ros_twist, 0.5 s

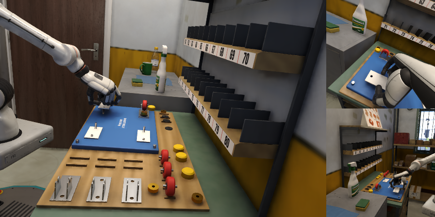R 398 271 55, -3 26 -96, 94 33 6, 24, tips 24 36 155, 24 100 157, 9 64 89, -15 61 80, -32 59 73. Base. Camera 888 -692 423, -20 93 -31, 96 24 12

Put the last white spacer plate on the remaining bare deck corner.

twist: {linear: {x: 0.000, y: 0.001, z: -0.011}, angular: {x: 0.02, y: 0.00, z: 0.01}}
gripper: {position: 0.009}
thumb: {thumb_x: 0.000, thumb_y: 0.000, thumb_z: 0.000}
index: {index_x: 0.000, index_y: 0.000, index_z: 0.000}
middle: {middle_x: 0.000, middle_y: 0.000, middle_z: 0.000}
ring: {ring_x: 0.000, ring_y: 0.000, ring_z: 0.000}
little: {little_x: 0.000, little_y: 0.000, little_z: 0.000}
cmd_vel: {linear: {x: 0.000, y: 0.000}, angular: {z: 0.000}}
